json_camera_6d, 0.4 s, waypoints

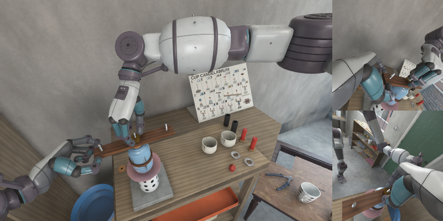R -97 78 466, 11 81 58, -41 57 -71, 13, tips 22 33 153, 24 80 155, 9 54 90. L -198 133 464, 91 5 42, 33 54 -78, 20, tips 25 -30 133, 26 -85 135, 9 -56 79. Camera 652, -10 -80 -59
{"right": {"position": [-0.097, 0.078, 0.466], "rotation": [0.904, 0.164, -0.396, -0.414, 0.568, -0.711], "gripper": 0.013, "thumb": [0.022, 0.033, 0.153], "index": [0.024, 0.080, 0.155], "middle": [0.009, 0.054, 0.090]}, "left": {"position": [-0.198, 0.133, 0.464], "rotation": [0.262, -0.841, -0.473, 0.330, 0.539, -0.775], "gripper": 0.020, "thumb": [0.025, -0.030, 0.133], "index": [0.026, -0.085, 0.135], "middle": [0.009, -0.056, 0.079]}}

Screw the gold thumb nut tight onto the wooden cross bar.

{"right": {"position": [-0.097, 0.077, 0.466], "rotation": [0.434, 0.489, -0.757, -0.896, 0.319, -0.308], "gripper": 0.000, "thumb": [0.022, 0.038, 0.152], "index": [0.024, 0.075, 0.153], "middle": [0.009, 0.054, 0.083]}, "left": {"position": [-0.198, 0.133, 0.464], "rotation": [0.262, -0.841, -0.473, 0.329, 0.539, -0.776], "gripper": 0.004, "thumb": [0.025, -0.039, 0.130], "index": [0.028, -0.073, 0.131], "middle": [0.009, -0.056, 0.079]}}
